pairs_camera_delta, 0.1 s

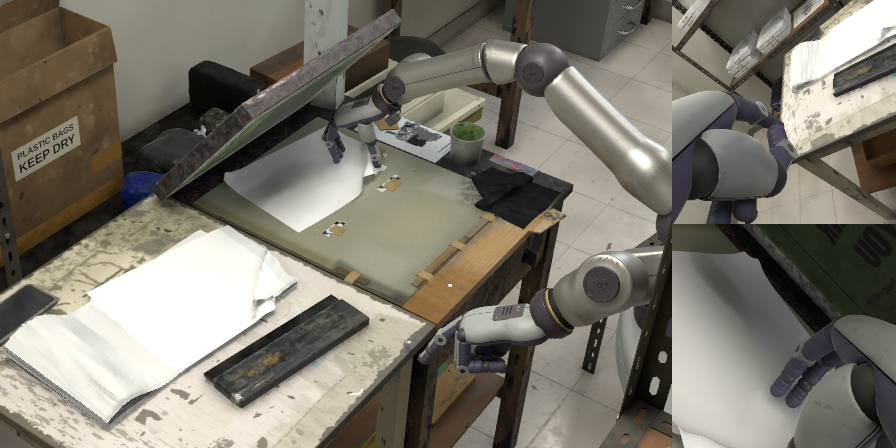R 26 -139 2347, -7 79 60, -96 -23 19, 66, tips 9 -9 136, 24 74 138, 5 74 138, -14 74 134. L 185 210 1507, -20 84 51, 94 31 -13, 0, tips 36 -86 104, 29 -124 133, 6 -28 83, -11 -25 77. Camera 1321, 4 -80 -60

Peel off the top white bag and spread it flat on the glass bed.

R: position x=+0 y=+3 z=+2 rotation rx=+0.1 ry=-0.1 rz=+0.0 grip=+1 thumb thumb_x=+0 thumb_y=+0 thumb_z=+0 index index_x=-1 index_y=-1 index_z=+0 middle middle_x=+0 middle_y=+0 middle_z=+0 ring ring_x=+0 ring_y=+0 ring_z=+0 | L: position x=+0 y=+0 z=+0 thumb thumb_x=+1 thumb_y=+0 thumb_z=+0 index index_x=+0 index_y=+1 index_z=+0 middle middle_x=+0 middle_y=+0 middle_z=+0 ring ring_x=+0 ring_y=+0 ring_z=+0
